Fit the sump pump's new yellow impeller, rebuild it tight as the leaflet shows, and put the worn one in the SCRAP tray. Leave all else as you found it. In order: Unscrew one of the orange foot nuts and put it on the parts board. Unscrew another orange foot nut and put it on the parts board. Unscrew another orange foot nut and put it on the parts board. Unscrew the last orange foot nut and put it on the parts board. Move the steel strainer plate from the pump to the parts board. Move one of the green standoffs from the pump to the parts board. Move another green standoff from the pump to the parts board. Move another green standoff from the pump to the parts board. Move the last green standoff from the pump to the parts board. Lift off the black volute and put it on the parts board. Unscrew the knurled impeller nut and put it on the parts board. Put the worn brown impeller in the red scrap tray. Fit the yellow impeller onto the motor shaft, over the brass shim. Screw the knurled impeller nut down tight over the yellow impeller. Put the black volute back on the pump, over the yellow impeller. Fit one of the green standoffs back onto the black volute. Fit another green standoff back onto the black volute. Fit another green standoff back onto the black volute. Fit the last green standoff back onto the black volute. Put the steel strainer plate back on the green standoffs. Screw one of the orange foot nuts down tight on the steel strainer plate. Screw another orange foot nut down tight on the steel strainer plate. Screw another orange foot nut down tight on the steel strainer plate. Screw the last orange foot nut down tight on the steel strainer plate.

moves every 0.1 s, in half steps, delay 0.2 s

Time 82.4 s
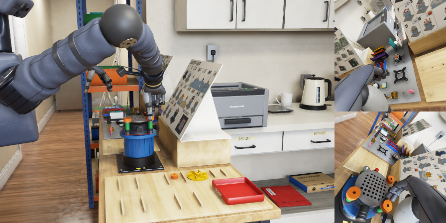C512 R487564538500600504510496599031t515524625i523569625m507570625r490540566l479539559e474486439 L423553627500600500415500448096t515512623i521394624m504394625r487393622l472396602e333538638

R498502499500544500500e483474517
R501500498499544502500e491486513
R502500501500552500500e508506509
R499500502500564500500e525528511
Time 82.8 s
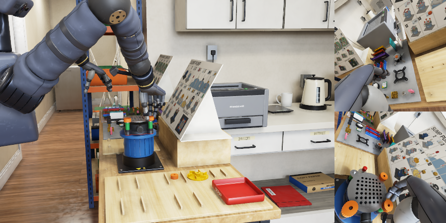C512 R487564537501600503542496591031t515524625i523569625m507570625r490540566l479539559e470478443 L423553627500600500415500448096t515512623i521394624m504394625r487393622l472396602e332538638

R500498503500572500500e532536522
R502498501500584500500e527524552
R502500501500600500500e517506585
R500500503500610500500
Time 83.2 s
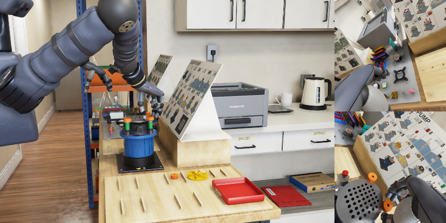C512 R487564537503600502588496547031t515524625i523569625m507570625r490540566l479539559e476484449 L423553627500600500415500448096t515512623i521394624m504394625r487393622l472396602e332538638

R497502503498614499500
R497502500497614500500e479488618
R497502500499614502500
R500500500499614502500
